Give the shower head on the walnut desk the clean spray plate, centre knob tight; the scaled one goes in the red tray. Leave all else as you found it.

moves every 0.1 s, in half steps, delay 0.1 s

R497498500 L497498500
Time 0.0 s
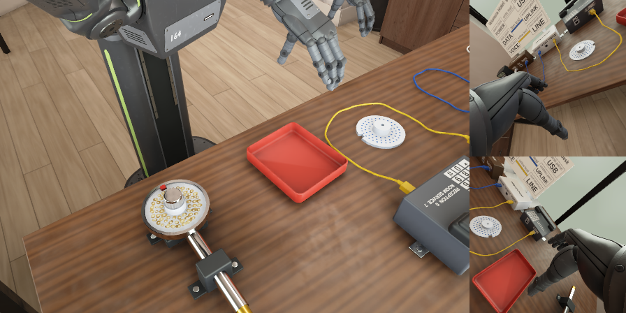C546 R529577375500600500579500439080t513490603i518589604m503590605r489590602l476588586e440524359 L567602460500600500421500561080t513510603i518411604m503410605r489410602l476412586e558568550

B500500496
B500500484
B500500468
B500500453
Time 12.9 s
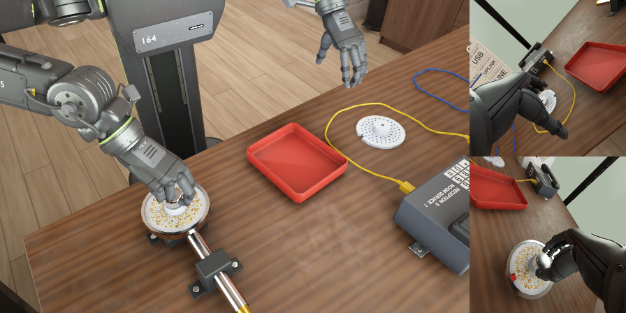C546 R473612341500600500591500458033t512516604i520561605m506561605r492534550l482533545e381549366 L550602412500600500454499589080t513510603i518411604m503410605r489410602l476412586e580568497

Rt500497500l500501503
Rr500500502l500500503
hold
Rr500500502l500499502
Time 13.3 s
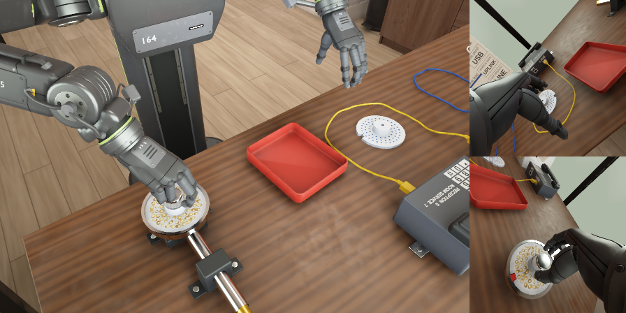C546 R473612341500600500591500458042t512512604i520566605m506566605r492534553l482533548e381549366 L550602412500600500454499589080t513510603i518411604m503410605r489410602l476412586e580568497

R499500501500510500500r500500502
R499502501500528500500l500500501e511488500
R499502501500544500500r500500502
R499502501500554500500l500501501
R499502501500558500500
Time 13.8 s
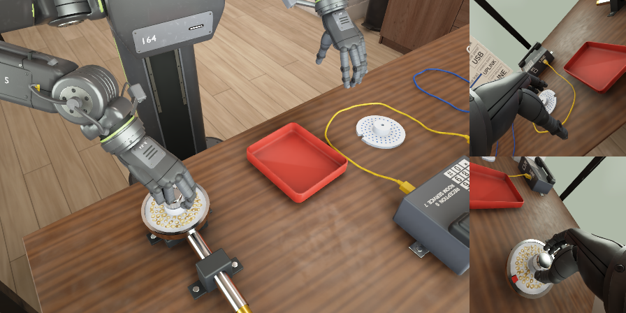C546 R473612341500600500585500448042t512512604i520567605m506566605r492534555l482532549e382548366 L550602412500600500454499589080t513510603i518411604m503410605r489410602l476412586e580568497

R499504501500560500500
R499502501499550499500
R499500501497532500500
hold
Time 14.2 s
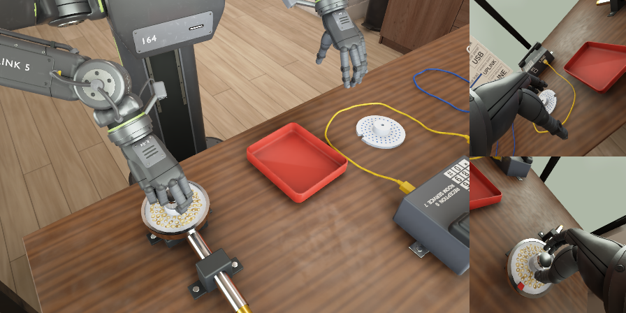C546 R473613341500600501565501424042t512512604i520567605m506566605r492534556l482533550e385547365 L550602412500600500454499589080t513510603i518411604m503410605r489410602l476412586e580568497

hold
R499500501
hold
R496500499
R479500485e483500506
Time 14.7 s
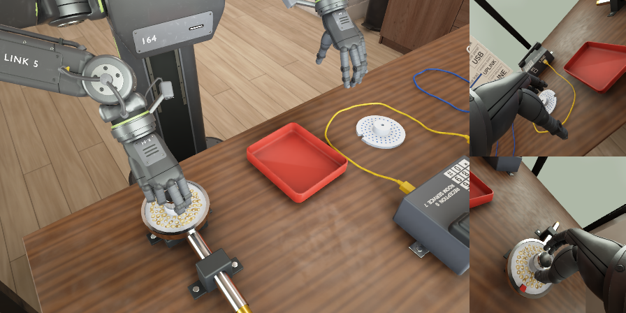C546 R473613341500600500560500420042t512512604i520567605m506566605r492534556l482533550e386547365 L550602412500600500454499589080t513510603i518411604m503410605r489410602l476412586e580568497

R461498477e468504510
R462498496e466502512
R476498527
R508500549
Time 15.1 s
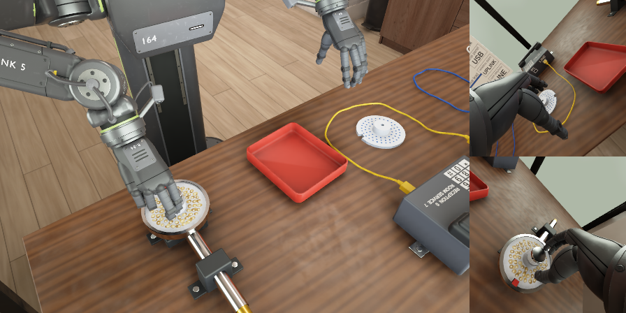C546 R469613338500600500560500420042t512512604i520567605m506566605r492534556l482533550e382547366 L550602412500600500454499589080t513510603i518411604m503410605r489410602l476412586e580568497

R536498552
R557498536
R563498516i500491500
R548498485i500495500m501494499
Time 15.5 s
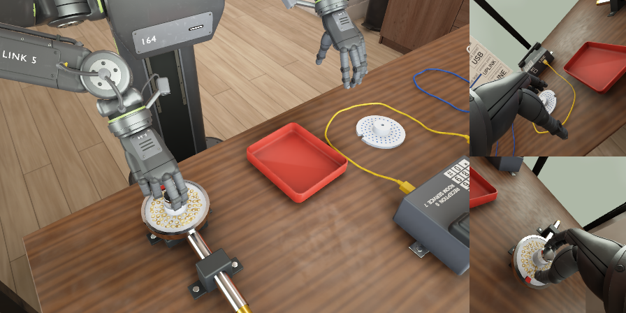C546 R472613344500600500559500420046t512512604i520570605m505572606r492534556l482533550e385546365 L550602411500600501454499589080t513510603i518411604m503410605r489410602l476412586e580568497

R525498457501500499500i500499500e528498494
R491500444i500501500m500499500e494504500
R461498446e468506508
R441498468m500501500
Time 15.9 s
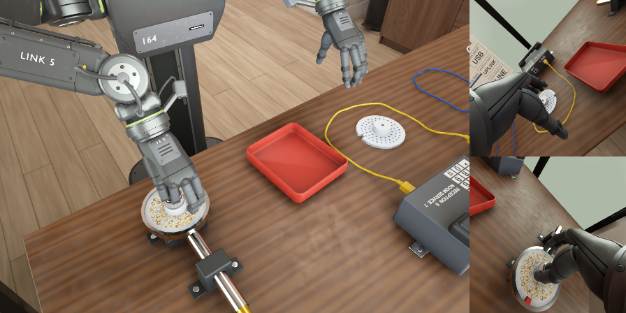C546 R478613340500600500560501420042t513511605i520566605m506566605r492534556l482533550e391546363 L551602412500600500454499589080t513510603i518411604m503410605r489410602l476412586e580568497

R435498490t494506500
R449500521t494509500
R472500546t498503500
R507498559t500501500
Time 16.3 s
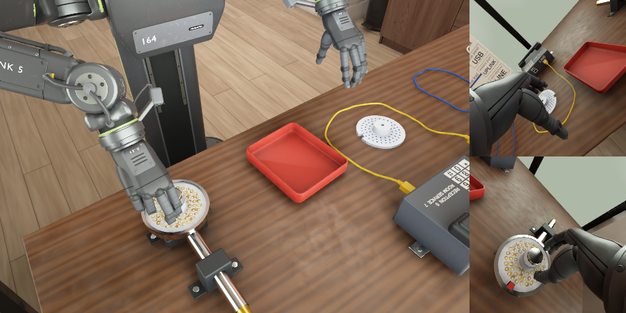C546 R469613337500600500560500420042t512512605i520566605m506567605r492534556l482533550e382547366 L550602412500600500454499589080t513510603i518411604m503410605r489410602l476412586e580568497

R536498557t501499500
R556500537e563482483
R564498514i501491500
R549496484m501493500
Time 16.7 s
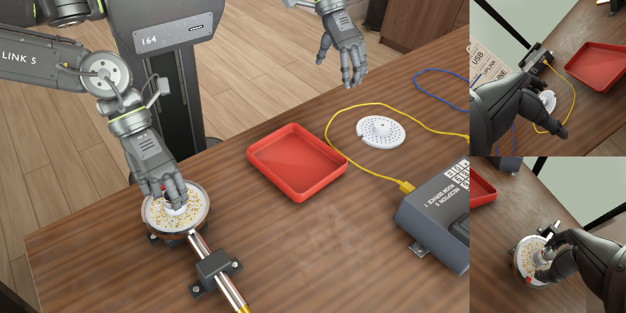C546 R472613344500600500559500419046t512512605i520570605m505572605r492534556l482533550e385546365 L550602411500600501454499589080t513510603i518411604m503410605r489410602l476412586e580568497

R525498457i500499500m500496500
R488500444i500501500m500499500
R459500447
R441498468m500501500
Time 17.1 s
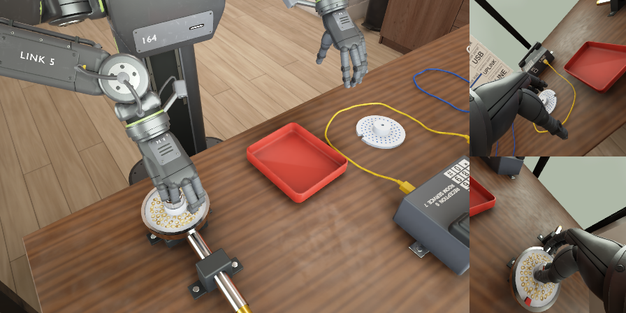C546 R478613340500600501560501420041t513511605i520566605m505566605r492534556l482533550e391546363 L551602412500600500454499589080t513510603i518411604m503410605r489410602l476412586e580568497

R436498486t493505500
R452500498t493508499
Rt498503500
Rt500501500
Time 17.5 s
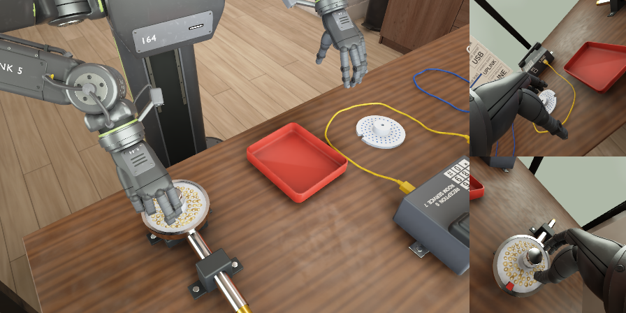C546 R469613336500600500559500420042t512512605i520566605m505567605r492534556l482533550e382548366 L550602412500600500454499589080t513510603i518411604m503410605r489410602l476412586e580568497

Rt501499500
hold
R499498501
R509498511500498500500t501505500i500495500m500495500e513490498
R529498525500496500500
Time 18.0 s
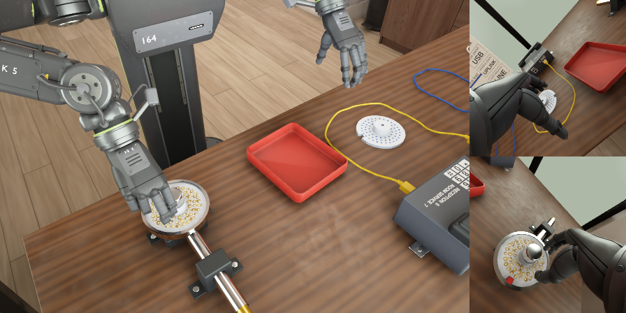C546 R468613337500600500560500420042t512512604i520566605m505567605r492534556l482533550e381548366 L550602412500600500454499589080t513510603i518411604m503410605r489410602l476412586e580568497

R536500532i500495500m500495500
R529500525500500500500t500504500i500495500m500495500
R514500514500502500500t500504500i500495500m500495500
Rt500504500i500495500m500495500
